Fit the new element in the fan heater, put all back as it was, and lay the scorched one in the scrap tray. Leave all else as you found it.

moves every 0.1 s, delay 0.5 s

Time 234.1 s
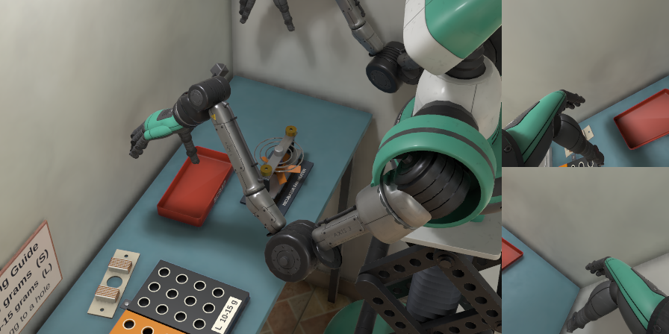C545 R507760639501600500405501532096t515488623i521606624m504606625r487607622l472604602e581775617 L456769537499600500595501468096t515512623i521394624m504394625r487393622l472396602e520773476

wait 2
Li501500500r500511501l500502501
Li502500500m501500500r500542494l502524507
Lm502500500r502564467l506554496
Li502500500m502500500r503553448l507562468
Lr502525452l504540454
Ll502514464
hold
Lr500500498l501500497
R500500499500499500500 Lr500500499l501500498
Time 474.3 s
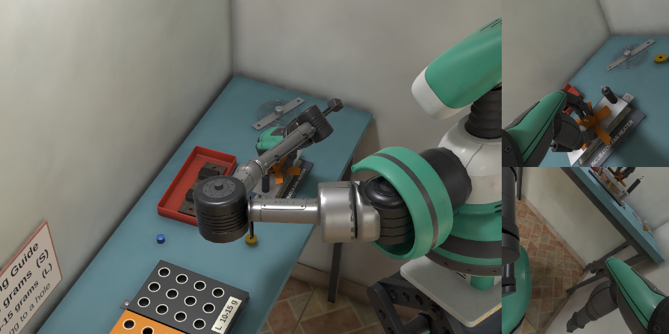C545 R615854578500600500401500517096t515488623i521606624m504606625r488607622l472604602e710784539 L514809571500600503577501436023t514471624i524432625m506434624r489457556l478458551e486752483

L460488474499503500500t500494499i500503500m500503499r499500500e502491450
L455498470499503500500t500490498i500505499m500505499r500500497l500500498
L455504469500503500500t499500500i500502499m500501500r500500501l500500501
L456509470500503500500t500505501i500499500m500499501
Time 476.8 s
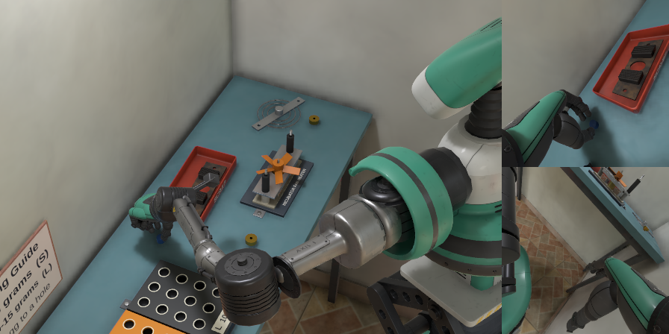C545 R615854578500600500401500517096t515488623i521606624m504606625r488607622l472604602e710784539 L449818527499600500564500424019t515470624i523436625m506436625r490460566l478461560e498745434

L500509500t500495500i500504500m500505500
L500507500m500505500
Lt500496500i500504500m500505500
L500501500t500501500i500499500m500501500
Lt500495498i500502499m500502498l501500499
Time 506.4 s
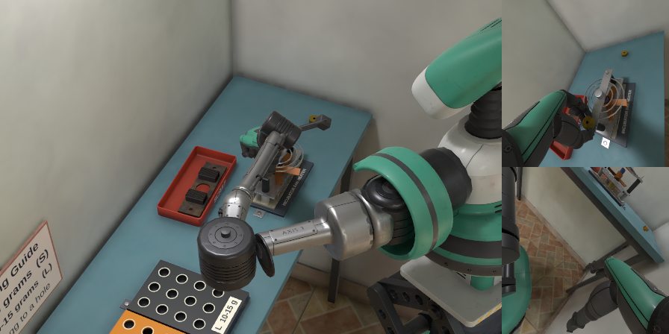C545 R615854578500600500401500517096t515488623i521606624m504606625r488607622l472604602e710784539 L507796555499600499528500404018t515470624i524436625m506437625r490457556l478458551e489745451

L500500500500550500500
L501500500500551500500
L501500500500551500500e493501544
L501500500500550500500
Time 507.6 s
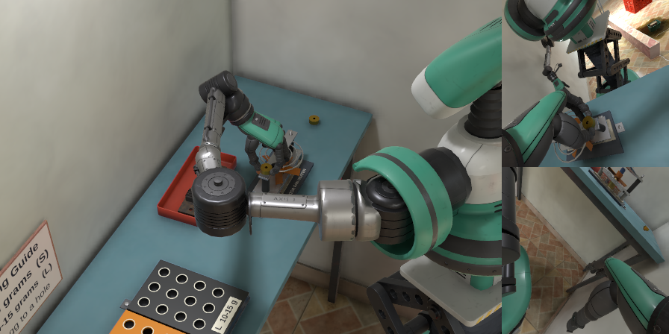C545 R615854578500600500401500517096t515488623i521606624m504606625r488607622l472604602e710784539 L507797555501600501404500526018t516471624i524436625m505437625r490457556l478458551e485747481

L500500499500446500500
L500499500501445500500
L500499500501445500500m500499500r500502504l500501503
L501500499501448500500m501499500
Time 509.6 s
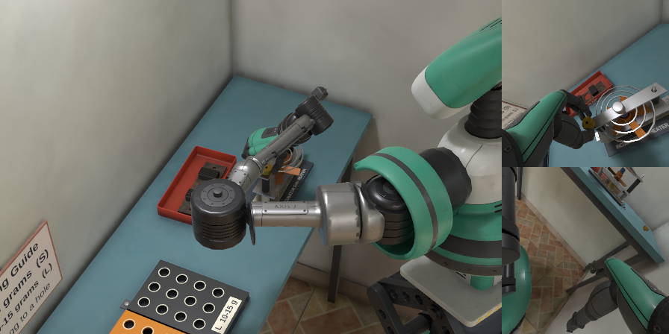C545 R615854578500600500401500517096t515488623i521606624m504606625r488607622l472604602e710784539 L507797555499600501594501466021t514472625i524437625m506435626r490460566l479461559e485746473

L499500500500550500500i499508497m499508497r500500497l501499498
L499500500501548499500t499484495m499509497r500500497l500500498
L499500500501546499500l500500498
L499500500501545499500r500500497l500500498
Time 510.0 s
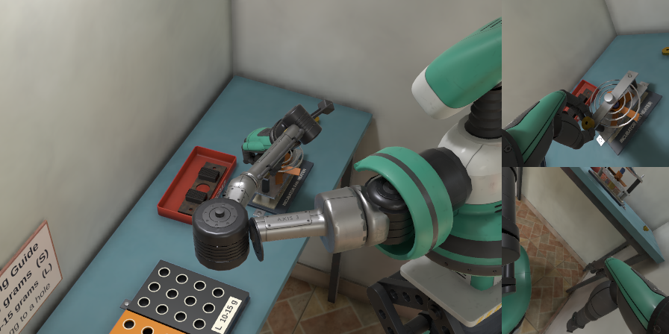C545 R615854578500600500401500517096t515488623i521606624m504606625r488607622l472604602e710784539 L507797555500600500566500424019t516471624i524438625m506436625r490460565l479461558e486745462

L499500501501546499500e494497514
L499500501500549500500t498483495r500499497l500499498
L499500501500552500500
L499500501500554499500
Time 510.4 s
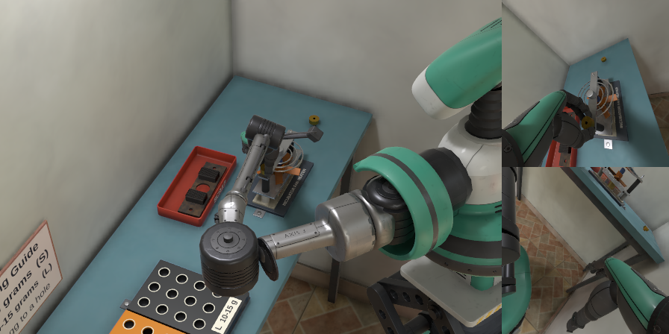C545 R615854578500600500401500517096t515488623i521606624m504606625r488607622l472604602e710784539 L507797555499600500498500400017t516470624i524438625m506437625r490460561l479460555e490745448

L499500501500555499500r499499498l500499499
L500500501500555499500
L500499502499554499500t498486496i499507498m500507498
L500499502499546500500t499494498i499503499m500503499r501500500e502499543
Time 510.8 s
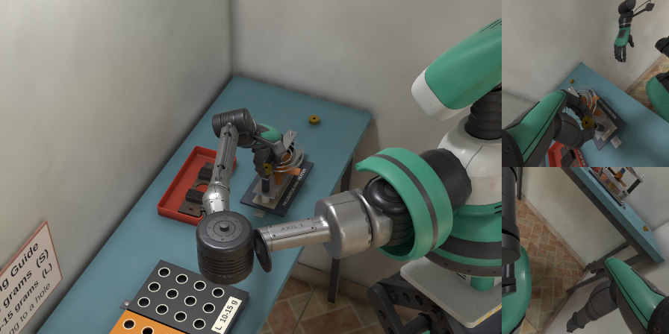C545 R615854578500600500401500517096t515488623i521606624m504606625r488607622l472604602e711785539 L507797555498600500434499425017t516470624i524438625m506437625r490459558l479460553e488745454

L501499501500533500500t500501500i500499500m500500499r501501501l500501501
L501499501500511500500i500499500m500499500
L501500501499488500500t500501500i500498500m500498500
L501500500500467500500t499502500i500498500m500497500
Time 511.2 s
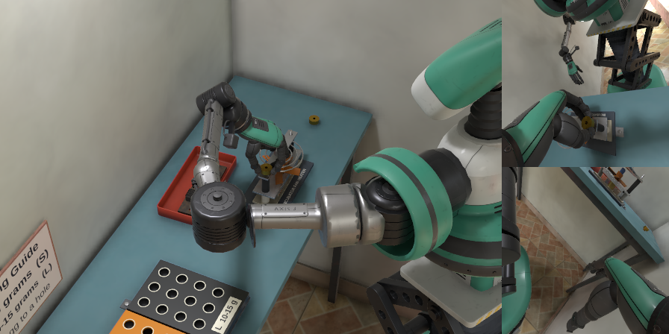C545 R615854578500600500401500517096t515488623i521606624m504606625r488607622l472604602e711784539 L507797555499600501400499496017t516470624i524438625m506437625r490458556l478459552e485746472

L500500500500453500500i500498500m500498500e499498457
L500499499500447499500m500499500
L500499499501446499500
L500500499501446500500r500500502l501500501
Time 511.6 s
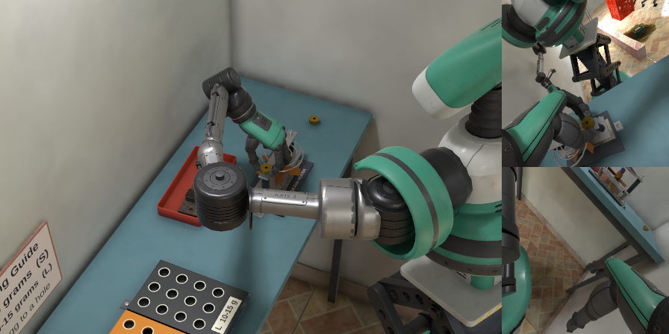C545 R615855578500600500401500517096t515488623i521606624m504606625r488607622l472604602e710784539 L507797555499600501404499529021t517472625i524436625m506435625r491459557l478459552e486746484

L500500500500446500500r499500503
L501499500500449499500l500500502
L501499500501453500500i499499500
L501499500501455500500t499500500r500500502
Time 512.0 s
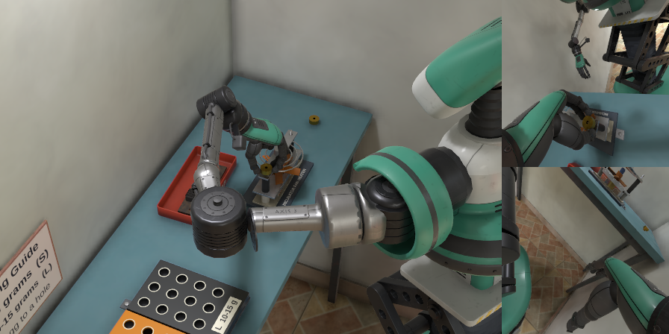C545 R615854578500600500401500517096t515488623i521606624m504606625r488607622l472604602e710784539 L507797555499600500408499461025t516474625i524434625m506433625r491459557l478460552e486746469

L501500500500455500500l500500502
L500500500500454500500r500500502
L500499501501452500500r500500502e494498517
L500499501500450500500r500500502l500500502
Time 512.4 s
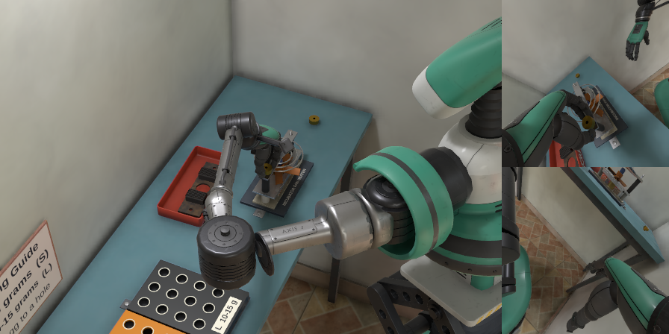C545 R615854578500600500401500517096t515488623i521606624m504606625r488607622l472604602e710784539 L507797555499600500462499408025t516474625i524434625m506433625r490459560l478460554e489745452

L499499501500447501500r500500502
L499500500499447501500t500497500i500502500m500502500r500500503l501501503
L500500500499456501500t500494500i500504500m500505500e493498550
L500500500499467500500i500504500
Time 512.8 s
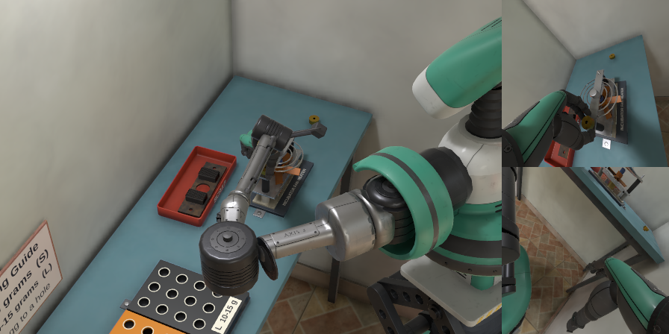C545 R615854578500600500401500517096t515488623i521606624m504606625r488607622l472604602e710784539 L507797555500600500529500404026t515474625i523433625m506433625r490459562l478460556e490745449

L500500500499481500500t500499500i500504500m500505500
Lt501500499i500505500m500500499
Lt501494499i500501500m500502499
L500500499t502486497i499503499m500505498r500500498l500500499
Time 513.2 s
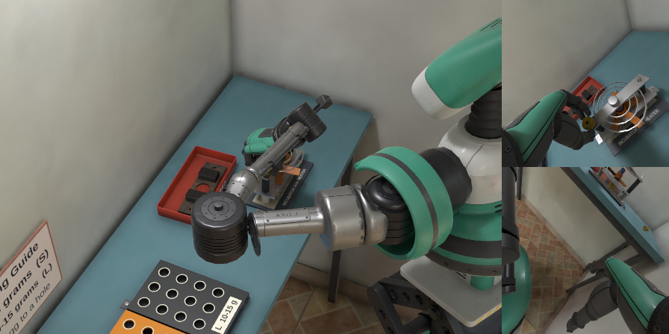C545 R615854578500600500401500517096t515488623i521606624m504606625r488607622l472604602e710784539 L507797555500600501587501450024t515473625i523434625m506434625r490460565l478460558e486745465

Lt502481495i499505498m500508498r500500497l500500497
Lt501485496i499505498m500507498l501500497
L499500500500505500500r500500497
L499500500500516500500r500500497l501499498
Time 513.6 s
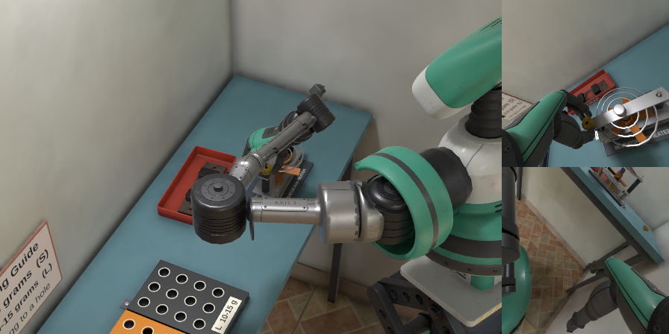C545 R615855578500600500401500517096t515488623i521606624m504606625r488607622l472604602e710784539 L507797555500600501596500472021t514473625i524438626m506436625r490460566l479461559e485745476

L499500499500529500500l501500498
L499501499500542500500t501484495i499506498m500508497r500500497l500500498
L499501499500550500500t500482495i499507498l500500498
L499500499500553500500t500481494m499509496r500499497l500500498
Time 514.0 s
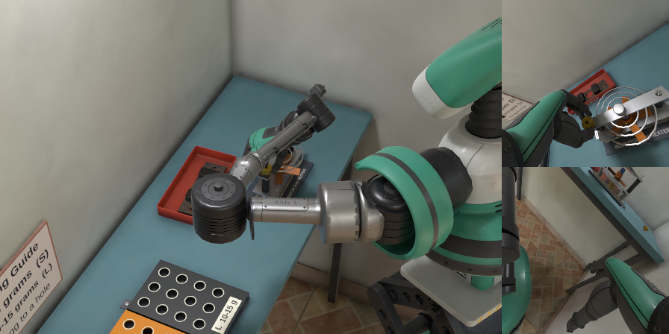C545 R615855578500600500401500517096t515488623i521606624m504606625r488607622l472604602e710784539 L507797555500600501596500471018t515470625i524437625m506436626r490460563l479461557e485745476

L500500500501552500500l500499498
L499501500501549500500r500499498l500499498
L499500500501546499500
L499500500501545499500r499499498l500499499
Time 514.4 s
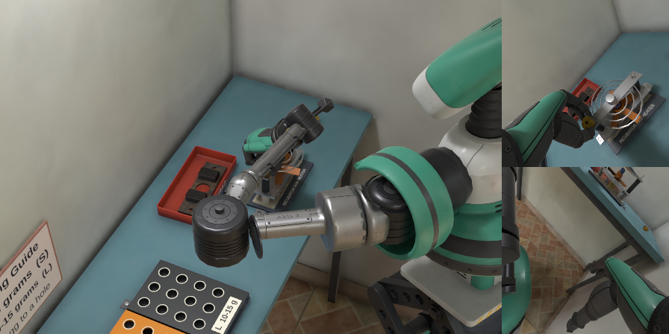C545 R615854578500600500401500517096t515488623i521606624m504606625r488607622l472604602e710784539 L507797555500600500570500429018t516470625i524437625m507437625r490460560l479460554e486745463

L499500501501545500500
L499500501500548500500e492498522
L499500501500551499500
L500500501500554499500t499482495i499508498r500499500
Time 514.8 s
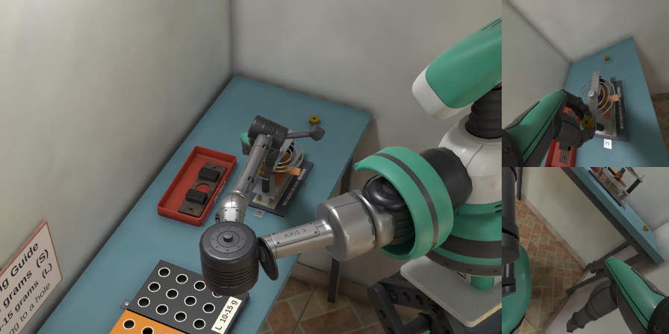C545 R615854578500600500401500517096t515488623i521606624m504606625r488607622l472604602e710784539 L507797555499600499503499400018t515470625i524437625m506437625r490459557l479459552e490745449

L500500501500555499500
L500500501500555499500e494500550
L501500501500555500500
L501500501500549500500t499491498i499504499m500504499
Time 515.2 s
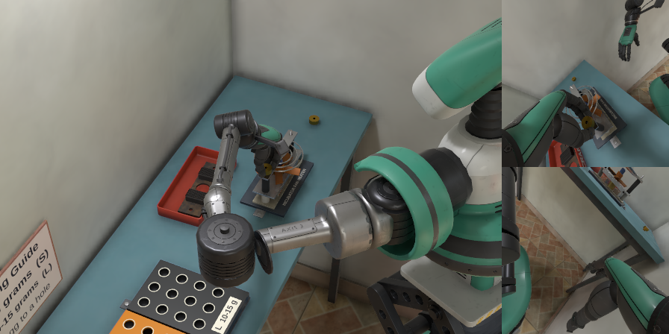C545 R615854578500600500401500517096t515488623i521606624m504606625r488607622l472604602e710784539 L507797555499600500438499421018t516470625i524437625m506436625r490458556l478458551e489745453

L501500501500538499500t501500500i500499500m500500501
L501500501500518500500t500501500m500499500
L501500500499494500500t500501500i500498500m500498500
L501500500499473500500t499501500i500498500m500498500e498497479
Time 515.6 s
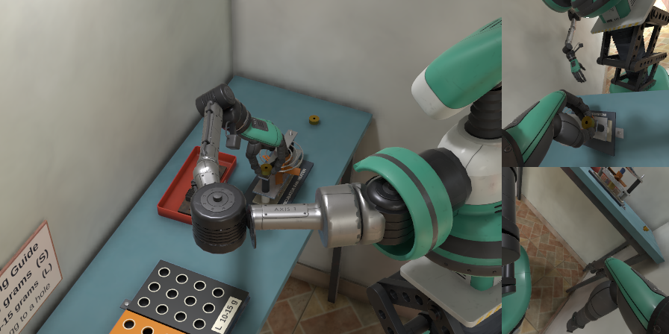C545 R615855578500600500401500517096t515488623i521606624m504606625r488607622l472604602e710784539 L507797555499600501400500490018t515470625i524437625m506436625r490457556l478458551e485746471

L500500500500457500500t499502500i500497500m500497500
L500500499501449500500m500499500
L500499499501446500500
L500499499500446500500r500502504l500501503e507496453
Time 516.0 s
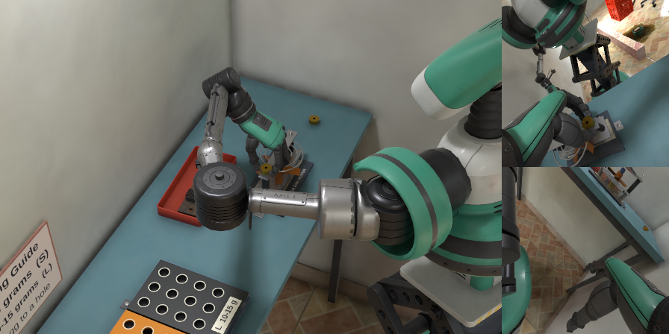C545 R615855578500600500401500517096t515488623i521606624m504606625r488607622l472604602e710784539 L507797555500600501405499531021t516472625i524436625m506436626r490457556l478458551e486746484

L500500500500446500500t500500499m500499500r500501504
L501499500501448500500r500503504l501503504
L501499500501451500500r500502503l501502503
L501499500501454500500m501500500r500502503l501501503
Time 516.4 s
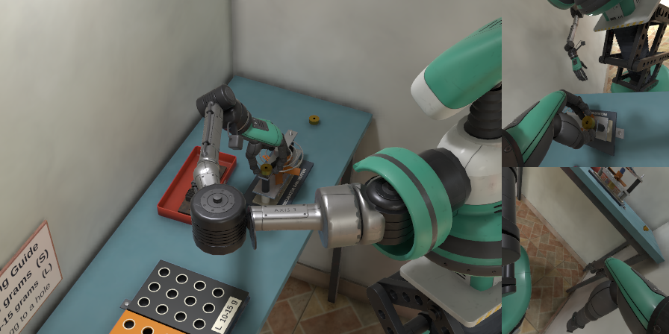C545 R615855578500600500401500517096t515488623i521606624m504606625r488607622l472604602e711785539 L507798555499600500403499477025t515474625i524433625m506433626r490457556l478458551e485746471

L500500500501455500500r500500502
L500500500500455500500r500500502l500500502
L500499501500453500500r500500502l500500502
L500499501500450500500r500500502e491495528
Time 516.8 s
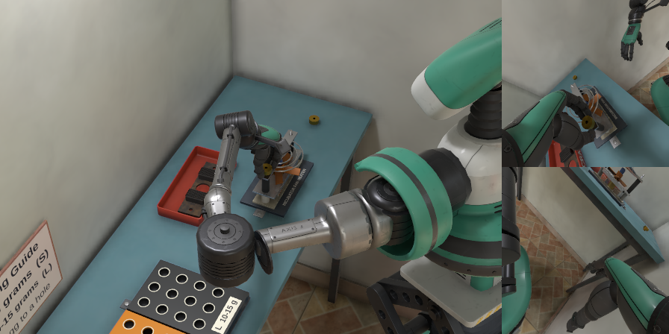C545 R615854578500600500401500517096t515488623i521606624m504606625r488607622l472604602e711784539 L507798555499600499457499410026t515474624i524433625m506433626r490460560l478461555e489745453

L500500501500448500500l501500502
L499499501500446501500i500501500m500501500r500499502
L500500500500453501500t500495500i500505500m500506500
L500500500499464501500
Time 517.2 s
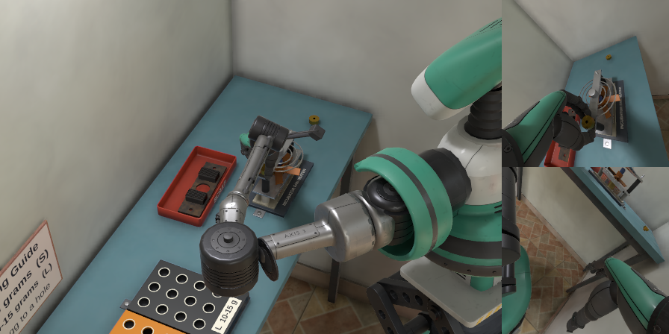C545 R615854578500600500401500517096t515488623i521606624m504606625r488607622l472604602e711784539 L507797555500600500523500403026t515474624i524433625m507433626r490461563l478461558e490745448

L500500499498484500500t500498500i500506500m500506500
L500500500499508500500t501498500i500501500m500502499
L500500499499530500500t502491498i499503499m499505498r500500498l500499499
L500500499499545500500t502484495i499506497m499507496r500500497l500500497
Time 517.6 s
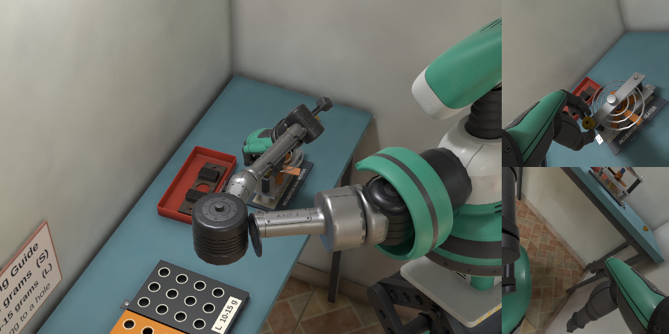C545 R615855578500600500401500517096t515488623i521606624m504606625r488607622l472604602e710784539 L507797555500600501584501446026t515474624i524433625m507433626r490460566l479461560e486744464

L501500499500551500500t501481494i498508497m499508496l501500497
L501500500500552500500t500483495i499509497r500500497l501500497
L500500500501551500500i498511497m500508497r500500497l501499497
L500499500501548499500
